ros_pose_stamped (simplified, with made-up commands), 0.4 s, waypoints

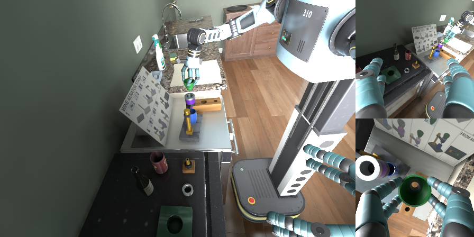R 483 -206 220, 26 10 -96, 37 -93 0, 42, tips 19 -29 130, 19 29 131, -19 30 131, -19 -30 131. L 323 465 400, 64 -68 -36, -69 -71 11, 112, tips 19 66 131, 19 -66 131, -19 -66 131, -19 66 131. Base. Camera 470 578 677, 11 -73 -67, -99 -1 -15
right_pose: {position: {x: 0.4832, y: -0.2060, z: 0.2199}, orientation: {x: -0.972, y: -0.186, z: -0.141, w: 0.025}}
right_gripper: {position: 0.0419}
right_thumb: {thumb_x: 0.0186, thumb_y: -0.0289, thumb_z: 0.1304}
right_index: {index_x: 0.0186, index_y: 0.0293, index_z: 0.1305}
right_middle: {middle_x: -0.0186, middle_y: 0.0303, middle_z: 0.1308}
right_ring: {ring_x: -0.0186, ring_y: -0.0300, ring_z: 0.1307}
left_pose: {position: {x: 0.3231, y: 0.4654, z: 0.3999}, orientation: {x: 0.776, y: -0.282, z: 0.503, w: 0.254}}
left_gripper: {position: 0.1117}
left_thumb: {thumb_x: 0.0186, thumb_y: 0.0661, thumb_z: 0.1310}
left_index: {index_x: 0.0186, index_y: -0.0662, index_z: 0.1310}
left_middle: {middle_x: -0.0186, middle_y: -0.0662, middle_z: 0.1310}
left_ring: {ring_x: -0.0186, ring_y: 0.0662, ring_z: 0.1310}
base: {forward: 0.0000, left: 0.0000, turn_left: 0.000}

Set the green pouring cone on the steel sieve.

right_pose: {position: {x: 0.4860, y: -0.1170, z: 0.2752}, orientation: {x: -0.958, y: -0.251, z: -0.136, w: 0.037}}
right_gripper: {position: 0.0274}
right_thumb: {thumb_x: 0.0185, thumb_y: -0.0199, thumb_z: 0.1286}
right_index: {index_x: 0.0186, index_y: 0.0149, index_z: 0.1274}
right_middle: {middle_x: -0.0186, middle_y: 0.0141, middle_z: 0.1271}
right_ring: {ring_x: -0.0186, ring_y: -0.0133, ring_z: 0.1270}
left_pose: {position: {x: 0.3233, y: 0.4663, z: 0.3996}, orientation: {x: 0.776, y: -0.282, z: 0.503, w: 0.254}}
base: {forward: 0.0000, left: -0.0001, turn_left: 0.000}
